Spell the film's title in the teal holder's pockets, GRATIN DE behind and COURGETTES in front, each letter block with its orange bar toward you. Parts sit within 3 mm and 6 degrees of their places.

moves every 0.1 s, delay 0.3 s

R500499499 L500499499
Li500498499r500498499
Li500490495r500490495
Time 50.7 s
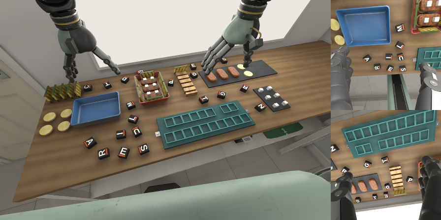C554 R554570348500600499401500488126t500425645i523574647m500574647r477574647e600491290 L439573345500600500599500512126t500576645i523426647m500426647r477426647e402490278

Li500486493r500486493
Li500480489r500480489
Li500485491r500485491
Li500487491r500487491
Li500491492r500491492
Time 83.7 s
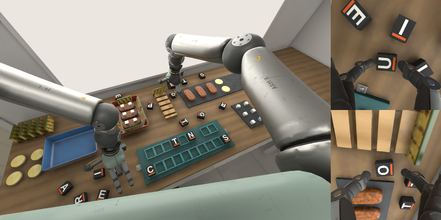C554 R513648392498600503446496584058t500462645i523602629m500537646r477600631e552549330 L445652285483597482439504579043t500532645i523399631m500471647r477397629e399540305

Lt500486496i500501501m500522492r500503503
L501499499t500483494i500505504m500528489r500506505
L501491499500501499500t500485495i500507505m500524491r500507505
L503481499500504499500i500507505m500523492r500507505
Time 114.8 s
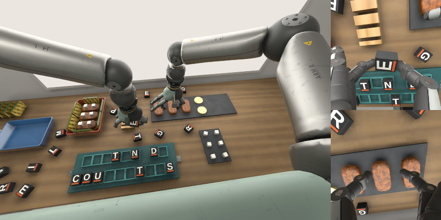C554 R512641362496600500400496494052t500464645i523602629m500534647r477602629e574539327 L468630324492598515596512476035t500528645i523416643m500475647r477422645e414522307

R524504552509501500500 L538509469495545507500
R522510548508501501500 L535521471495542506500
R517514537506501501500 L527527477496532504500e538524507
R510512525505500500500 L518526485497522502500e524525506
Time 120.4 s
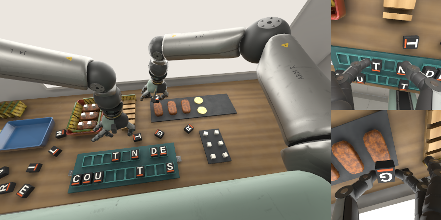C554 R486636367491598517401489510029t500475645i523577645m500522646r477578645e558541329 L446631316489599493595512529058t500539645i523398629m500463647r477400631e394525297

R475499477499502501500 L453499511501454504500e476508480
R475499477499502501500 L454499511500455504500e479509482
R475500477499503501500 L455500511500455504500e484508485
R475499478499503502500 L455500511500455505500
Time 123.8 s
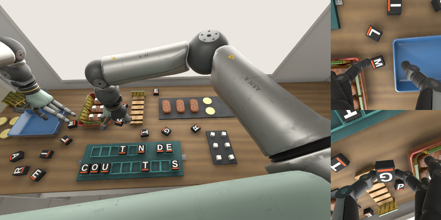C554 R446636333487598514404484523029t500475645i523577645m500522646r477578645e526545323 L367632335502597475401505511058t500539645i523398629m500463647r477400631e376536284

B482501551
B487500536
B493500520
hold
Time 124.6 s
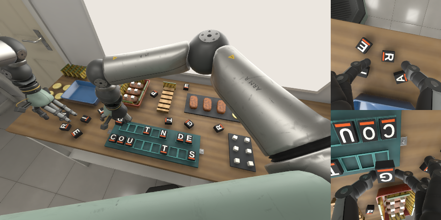C554 R447636334487598514404484523029t500475645i523577645m500522646r477578645e526545324 L367632336502597475401505512058t500539645i523398629m500463647r477400631e377536286

hold
hold
hold
hold
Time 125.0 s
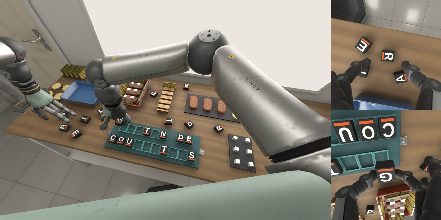C554 R447636334487598515404484523029t500475645i523577645m500522646r477578645e527545324 L367632336502597475401505511058t500539645i523398629m500463647r477400631e376536285

hold
hold
L501499498
L502503499
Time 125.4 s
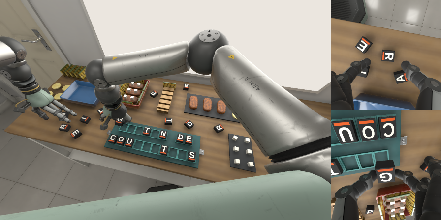C554 R447636334487598514404484523029t500475645i523577645m500522646r477578645e526545324 L367632336502597475401505512058t500539645i523398629m500463647r477400631e376536285

L502509500e504504505
L502520501e505508507
L502529500500500501500
L501529499
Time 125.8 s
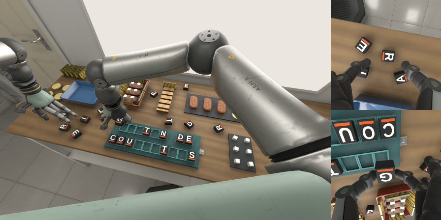C554 R447636334487598515404484523029t500475645i523577645m500522646r477578645e526545324 L367634336502597475401505512058t500539645i523398629m500463647r477400631e377537286

L501522499
L501511499
hold
hold
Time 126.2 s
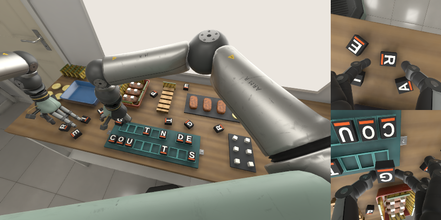C554 R447636334487598515404484523029t500475645i523577645m500522646r477578645e526545324 L367645337501597475401504512058t500539645i523398629m500463647r477400631e378543288

hold
hold
R501507500 L500504499t500497501m500504500r500498498
R502514501 L499510500501500500500t500493501m500507500
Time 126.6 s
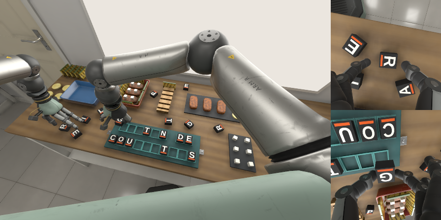C554 R447636334487598515404484523029t500475645i523577645m500522646r477578645e526545324 L367646337501597475401504512058t500539645i523398629m500463647r477400631e378543289

R502517501 L499512500t500490500m500510500
R502517501 L499511499t500495500m500501500
R501517501 L500508499t500492498i500502502m500512497r500498498
R501516500 L501505499t500499500i500499500m500502500r500497497
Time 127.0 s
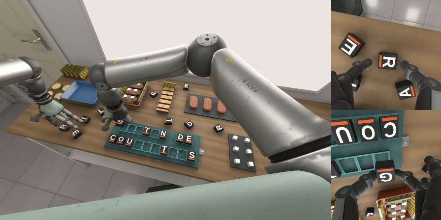C554 R447641335487598514404484523029t500475645i523577645m500522646r477578645e526548324 L366650337501597476401504512048t500534645i523398629m500469647r477400632e378546289

R502512499 Lt500496500m500504500
R502508499 L501500498t500494499i500501501m500507499r500497497
R503504501 Lt500485496i500504504m500522493r500500499
R504502501500500499500 Lt500479493i500506505m500531487r500503503
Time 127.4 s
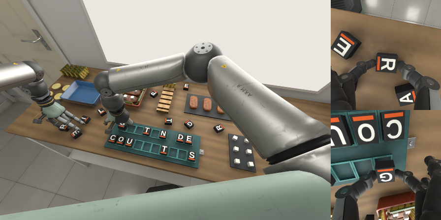C554 R447648335487598514404484523029t500475645i523577645m500522646r477578645e525552324 L366653337501597476401504512039t500530645i523397629m500473646r477401632e379548290

R501503499503500494500 Lt500482494i500508506m500526489r500505504
R498506497505500489500 Lt500483495i500507505m500524491r500505504
R498505498504500492500m500484495 Lt500485496i500507505m500521493r500505503
Rt500509497m500483494 Lt500486497i500507504m500519494r500504503
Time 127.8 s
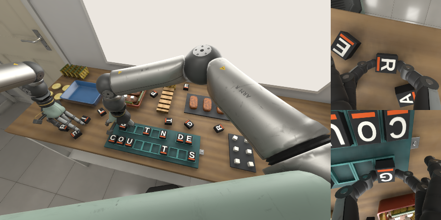C554 R447650335490598516404487523029t500476644i523577645m500523646r477578645e522553322 L366653337501597476401504512034t500528644i523404635m500476646r477405636e378548289

Lt500487497i500507504m500518495r500503502
R502499499500500500500m500483494 Lt500488497i500507504m500517495
Rt500510497 L502499499t500489497i500507504m500516495
Rm500482494 Lt500491498i500507504m500515496
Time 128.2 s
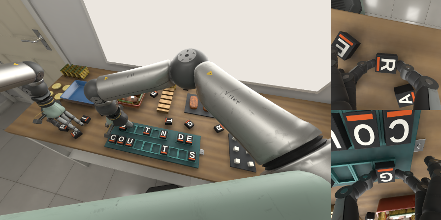C554 R447651335498598519403493523029t500476644i523577645m500522646r477578645e517553320 L366653337501597476401504512034t500527645i523413640m500475646r477411640e379548290

Lm500513496r500501501
Lt500492498
R502500499t500505499m500491498 Li500504502m500512497
Rt500501500m500499500 Lt500493498m500511497r500500499
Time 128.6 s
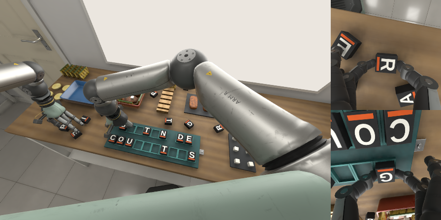C554 R447651335498598519403494523029t500476644i523577645m500522646r477578645e516553319 L366653337502597476401505512035t500528645i523417643m500475646r477411640e379548290

R501500499t500499500m500501500 L502493498500501500500r500499499
L503483498
Rt500498500m500500499 L510472497501505500500
R502499499t500498500 L523463494501510499500i500502501
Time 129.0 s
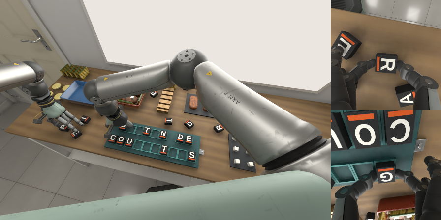C554 R447652335498598519403494523031t500475644i523577645m500524647r477578645e516553319 L366652337502597476401505512035t500528645i523419644m500475646r477414642e379547290

R502497499t500494500i500502499m500505500r500502499 L538464491501516498500
R502493499t500489500i500512494m500510500r500512494 L549475487502522497500
R503486500t500487500i500517491m500512500r500514492 L557487485502526496500e499485495
R506478500t500491500i500514492r500514492 L560494484501528496500
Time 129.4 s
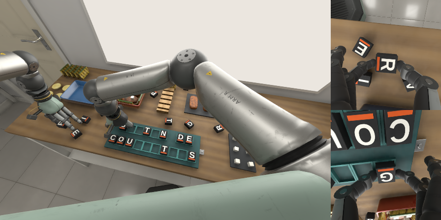C554 R447651335498598519403494523034t500473644i523578645m500525646r477578645e517553319 L376639335500597477404506526035t500528645i523421645m500475646r477416643e375538284

R517477502499499500500i500513491r500513491 L561498485501528497500
R534483505497497500500i500510492r500511492e532479514 L561499485501528497500
R550490508495496500500e546476517 L561499484500528497500
R562496509494496500500t500499501r500504496e556484517 L561498484500528497500
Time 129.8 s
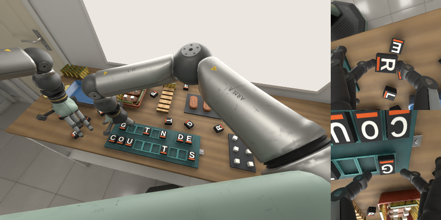C554 R450644336498598519403494522056t500462644i523595636m500536646r477595636e521549322 L400636329496598481422509562035t500528645i523421645m500475646r477416643e376533283

R568499510494496500500i500502498 L561499484500528497500
R568500510494495500500 L560499485499527497500
R566503510494495500500r500504496 L559499484499528497500e535495527
R562509509494495500500r500504496 L559499484499528498500e540494528
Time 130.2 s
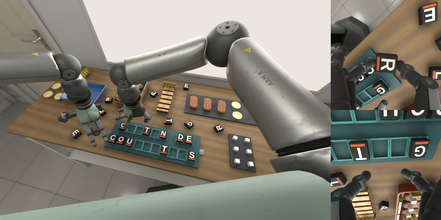C554 R474642339496599511402495517058t500461645i523602630m500537646r477600632e544541328 L425636322491598484456511589035t500528645i523421645m500475646r477416643e383531291

R551512507495496500500r500504496 L557499485499527498500e545498527
R536513505497498500500 L556501485499526498500e546500525
R520510502498499500500 L548505487499522498500e544504521
R507504500 L535511490499516499500
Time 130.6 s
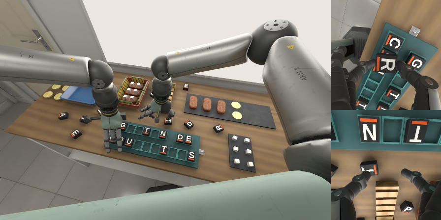C554 R500645343495600502401495510058t500461645i523602629m500537646r477599633e569542329 L450636316487598486496513599035t500528645i523421645m500475646r477416643e400529303

Rr500504496 L520514494499510499500
L508514497
L501509498500501499500
L500504498
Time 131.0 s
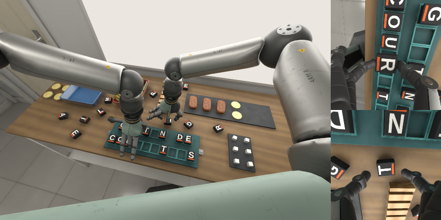C554 R505648343495600500401495509058t500461645i523602629m500537646r477598633e573544328 L466640312485598488522515596035t500528645i523421645m500475646r477416643e415532310

Rr500504496 L500500499
hold
hold
hold
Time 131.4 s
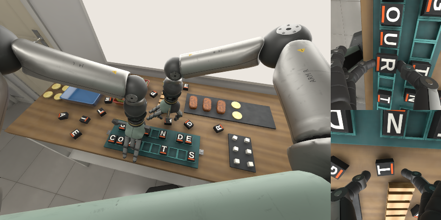C554 R505648343495600500401495509058t500461645i523602629m500537646r477598633e573544328 L467643311486598488523515596035t500528645i523421645m500475646r477416643e416534311

Rr500504496 L499499499
R498499499 L498499500
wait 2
Rr500504496
hold
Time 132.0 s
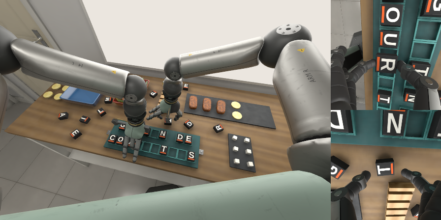C554 R504648343495600500401495509058t500461645i523602629m500537646r477598634e573544328 L466643312486598488523515596035t500528645i523421645m500475646r477416643e415533310

R500500499t500502500m500499501r500505495 L500501498
R501505499t500505500m500495501 L500507498501500501500
R501511500t500509500m500492501 L500512498
R501513501t500511500m500489500 L500512498500500501500
R501512500t500504499m500494499r500505496 L499509499
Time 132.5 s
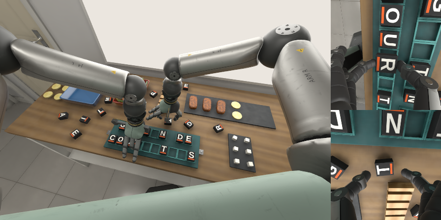C554 R505649344495600500401495509056t500462645i523602629m500536647r477598634e573544328 L466644312485598489523514596035t500528645i523421645m500475646r477416643e416534311

R500508499t500513497i500496504m500481495r500502498 L499504501
R500505499t500503500i500501500m500498500r500504496 L499502501501500501500
R500503499t500503499i500500501m500496499 L500504498505500504500
Rt500510498i500498501m500487497r500502498 L502506496509500507500
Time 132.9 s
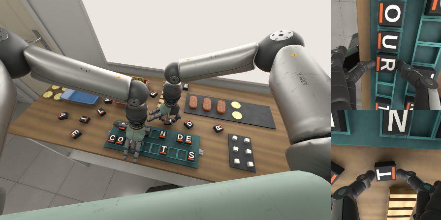C554 R505654344495600500401495509037t500471645i523602630m500525646r477599632e572548328 L466649312485598489523515596035t500528645i523421645m500475646r477416643e417537311

Rt500516495i500494505m500477492r500498501 L502505497507500506500
Ri500494505r500496503 L501502498t500492498m500513496
Ri500494505m500479493r500495503
Rt500513497i500494505m500481494r500497502
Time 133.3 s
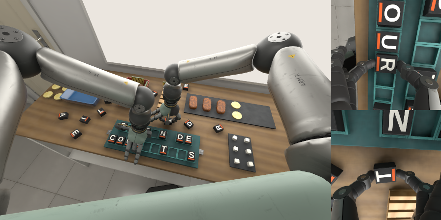C554 R505655344495600500401495509035t500472645i523599632m500525646r477596635e571548329 L466651311477597497522508597035t500528645i523421645m500475646r477416643e424538313

Rt500512497i500493505m500482494r500499501 Lt500494499m500510498r500497498
Rt500511497i500493504m500483495 Lt500498499m500503499r500499499
Ri500496503r500502499 L500501499t500501500m500499500r500499500
Ri500496503m500484495
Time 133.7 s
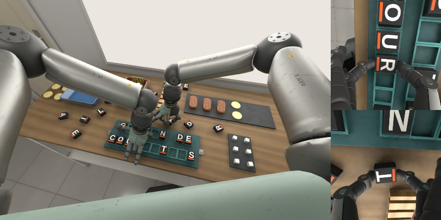C554 R505655344495600500401495509034t500473644i523592638m500525646r477587641e572548329 L467651311477597498522507597035t500528645i523421645m500475646r477416643e425538314

Rt500510497i500495503 Lt500501500r500498499
Rt500510498i500499500 Lt500501500m500499500
L500498499t500504500i500496498m500497500r500496498
Ri500499500 L500495499t500508500i500489494m500492500r500492495
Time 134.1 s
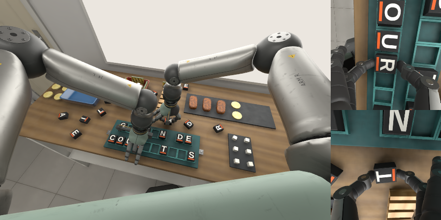C554 R505655344495600500401495509035t500472644i523586642m500525646r477589640e572548329 L467651311477597498522508597038t500529644i523421645m500473647r477416643e425539314

Ri500496502 L499491499t500511500i500486492m500491500r500493496
R500499499i500495503m500485496 L497484500t500507501i500487491r500489492e496486497
R500496499i500495502 L494478501501497500500t500504500i500488491r500493495e495475494
R500489498500499500500m500486496 L483479505502491499500i500490492r500492494e485472490
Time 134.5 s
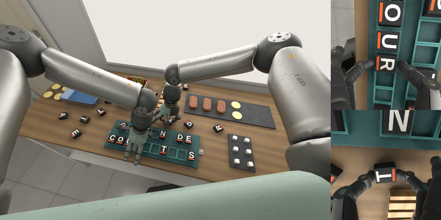C554 R505655344495600500401495509035t500472645i523584642m500525646r477589640e572548329 L467649311477597498522508597050t500535645i523413641m500467647r477411640e424537313

R500481496500498499500t500509498 L469485511504484498500r500493494e468481486
R500475493500494499500i500498501m500486496 L456492516505477497500i500495496e452493482
R500472488500490499500m500487497 L445497520506472497500e440505477
R500473484499485499500 L442499521506470497500r500496496
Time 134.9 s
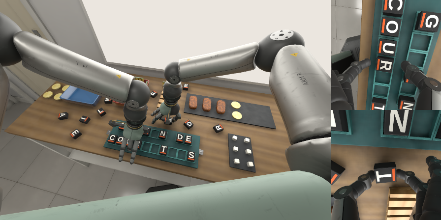C554 R505651344496600500400496507035t500472645i523579644m500525646r477589640e572546328 L459641314479598498509504599057t500538645i523400631m500463647r477402633e416527309

R501476479498480498500t500508498e499481498 L440500521506469497500
R504483474497476498500m500488496e497484498 L441499522506469497500
R504490472497474498500t500507498m500488497e497489499 L442499522505469497500
R504496471497473499500m500489497e495493499 L443500521504469497500
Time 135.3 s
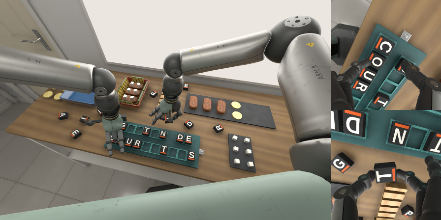C554 R506640337497600498401497486035t500472645i523578645m500525647r477589640e574538327 L436641324485599498466496594058t500539645i523398629m500463647r477400632e392529298

R503499471496472499500e494495500 L443500522504469497500
R503500471496472499500e495496501 L442499522504469497500
R503500472496473500500e493496500 L443499521503470497500
R504501471495473500500 L443499521503469497500
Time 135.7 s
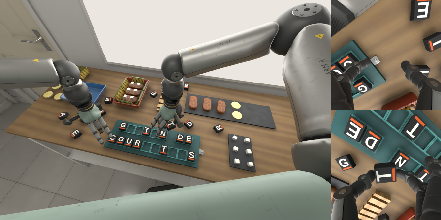C554 R507637325501600493415497447035t500472645i523578645m500525646r477589640e572533327 L410641334491600499426494567058t500539645i523398629m500463647r477401632e376532285

R505503471495473501500 L442499522503469497500
R504506472495474501500 L443499522502469496500
R504510474495476501500 L444502522501470496500
R503511478496480501500 L447507521501471497500
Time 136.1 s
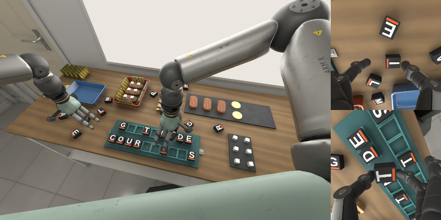C554 R508637313505599487443492418035t500472645i523578645m500525646r477589640e570532327 L385640344497600500404497527058t500539645i523398629m500463647r477401632e371536279

R502511483497484502500 L452511518500474498500
R502509488498489501500 L465511513500481498500
R503506492498494500500 L479508508501488499500e511520515
R502502496 L491504503501494500500
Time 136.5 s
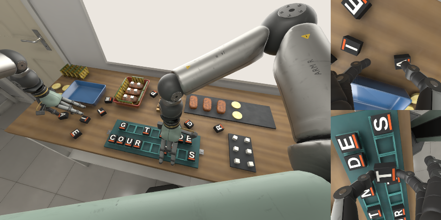C554 R509642304508598483471486405035t500472645i523578645m500525646r477589640e567535328 L362644353503600500401503484058t500539645i523398629m500463647r477401632e374544284

R501500498
R501499499500500501500
hold
L501499499500500501500
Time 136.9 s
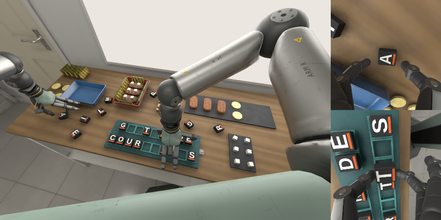C554 R509644301509598482476484404035t500472645i523578645m500525646r477589640e566536328 L356647355505600501404505473058t500539645i523398629m500463647r477401632e377549287

hold
L501499498
hold
hold
